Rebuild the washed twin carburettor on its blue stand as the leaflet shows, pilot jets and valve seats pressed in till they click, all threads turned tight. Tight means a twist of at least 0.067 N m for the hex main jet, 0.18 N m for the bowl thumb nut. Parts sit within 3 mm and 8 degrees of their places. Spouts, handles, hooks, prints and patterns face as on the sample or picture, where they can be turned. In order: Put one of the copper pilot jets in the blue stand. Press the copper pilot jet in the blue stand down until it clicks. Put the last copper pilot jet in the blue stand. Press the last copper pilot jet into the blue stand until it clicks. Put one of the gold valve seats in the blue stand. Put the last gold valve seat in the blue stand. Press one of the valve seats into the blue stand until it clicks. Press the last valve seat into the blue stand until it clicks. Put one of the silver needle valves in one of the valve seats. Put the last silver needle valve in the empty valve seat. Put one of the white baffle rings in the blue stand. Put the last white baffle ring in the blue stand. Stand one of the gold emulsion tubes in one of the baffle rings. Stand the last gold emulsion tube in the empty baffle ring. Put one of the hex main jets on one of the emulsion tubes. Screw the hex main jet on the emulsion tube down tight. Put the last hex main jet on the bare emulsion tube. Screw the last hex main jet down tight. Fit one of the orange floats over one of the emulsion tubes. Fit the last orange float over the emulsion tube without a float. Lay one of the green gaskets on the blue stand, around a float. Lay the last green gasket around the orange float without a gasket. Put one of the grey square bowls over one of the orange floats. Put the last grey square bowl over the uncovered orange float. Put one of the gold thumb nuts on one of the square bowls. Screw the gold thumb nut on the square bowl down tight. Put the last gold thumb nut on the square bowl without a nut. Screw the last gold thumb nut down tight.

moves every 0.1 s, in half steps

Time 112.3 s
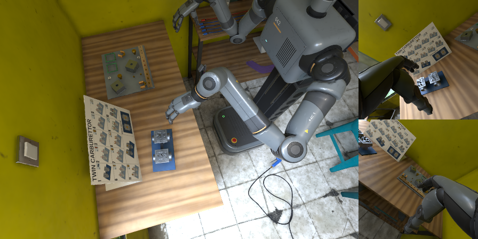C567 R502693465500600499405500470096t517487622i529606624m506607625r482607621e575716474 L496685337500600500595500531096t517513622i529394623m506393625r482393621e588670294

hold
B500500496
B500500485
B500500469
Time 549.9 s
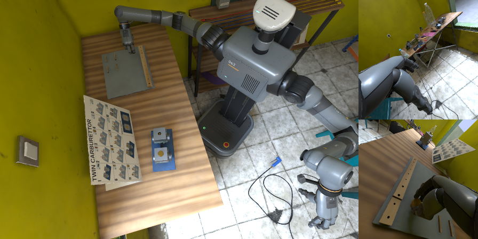C567 R414751481501600499511499401021t517527624i525564625m506565624r487541558e492704489 L614706246500600500483500598096t517513622i529394623m506393625r482393621e673704317

R517452451500480500500e510480513
R525460427500472500500e508474514
R531470408500464500500m500495499r500501499e504466513
R537474394500458500500e496466507
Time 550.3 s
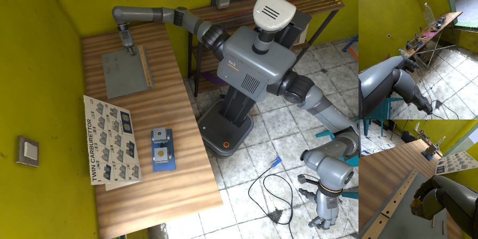C567 R419742466500600500531500405020t516527624i525564625m506565624r487542557e494699492 L614706245500600500483500598096t517513622i529394623m506393625r482393621e673704317

R542478387499454499500e489480497
R543480380499452499500
R543480380499452499500t502511497i500497499m500493497
R543478380499452499500
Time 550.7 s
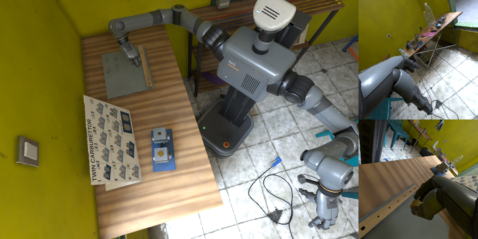C567 R427738444501600500558500419020t517527623i525562624m506565625r486543556e490696489 L614706245500600500483500598096t517513622i529394623m506393625r482393621e673704317

R543478380500452500500e456474468
R542478381500454500500e453466462 L500500500
R542478381499454499500e446466449
R542478384499454499500e444464440
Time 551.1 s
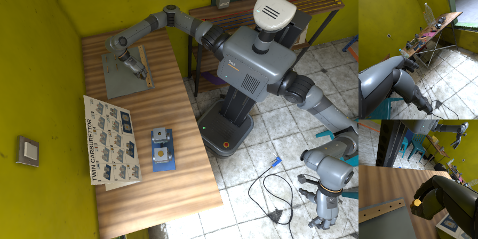C567 R437733415501600501586500449020t518528623i525563624m506565625r486543556e479689480 L614706245500600500483500598096t517513622i529394623m506393625r482393621e673703318

R539478389499456501500e447460438
R534480396497460500500e451488433
R534480399497460500500
R537480391499458499500e451544401
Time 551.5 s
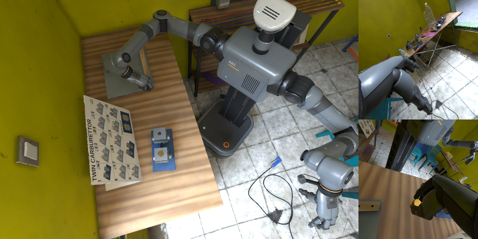C567 R446728391501600501598500479020t518528623i525563624m506565625r486543556e468688465 L614706245500600500483500598096t517513622i529394623m506393625r482393621e673704317

R539478381499454499500t500510497e454522390
R541478377499452501500e458490380 L501500499
R542478378499454501500e468472379
R543476380497454500500e480466373
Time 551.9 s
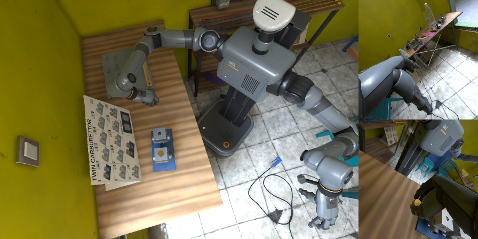C567 R455724365500600502599500515020t517528623i525562624m506565625r486543556e459688439 L614706245500600500483500598096t517513622i529394623m506393625r482393621e673704317

R540478382497454500500e493456372
R539480387499456501500e504452370
R536484395499458501500e518450376
R533492406497462500500e527454389 L500500500
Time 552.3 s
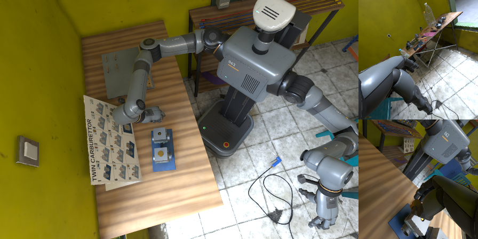C567 R463720340500600502588499548020t517528623i525562624m506565625r486543556e459679410 L614706245500600500483500598096t517513622i529394623m506393625r482393621e673704318

R528502422497468500500e533456406
R517518451499482501500e526470443 L499500501
R506526480499494501500e512484478
R500520497497498500500e502498496
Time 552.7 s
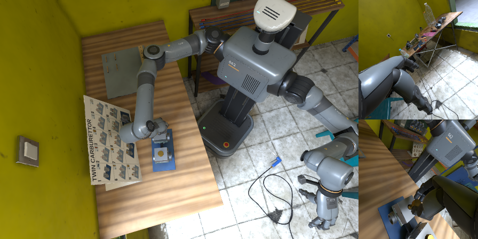C567 R468723329500600502579499561020t517528623i525562624m506565625r486543556e465672396 L614707245500600500483500598096t517513622i529394623m506393625r482393621e673704317

Re498500504
hold
hold
hold
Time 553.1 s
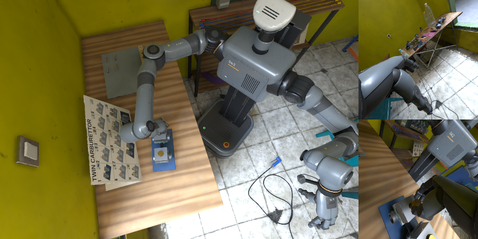C567 R468724329500600501579500561020t517528623i525562624m506565625r486543556e465672396 L614706245500600500483500598096t517513622i529394623m506393625r482393621e673704317

R500500500 L503500500
R500500500
hold
hold
R500502500
